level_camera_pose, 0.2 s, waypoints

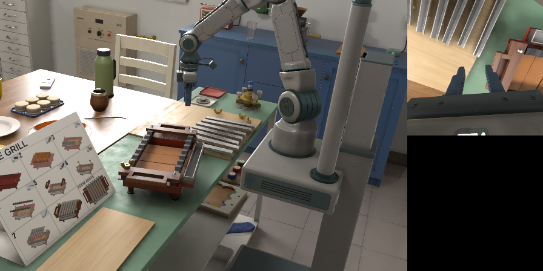R -16 608 1589, 0 100 -1, 14 -1 -99, 36. Base. Camera 802, 3 43 90, 100 -7 0
R496652647500600499514499401036 B500500500

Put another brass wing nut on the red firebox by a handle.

R501653661500600500515500401036
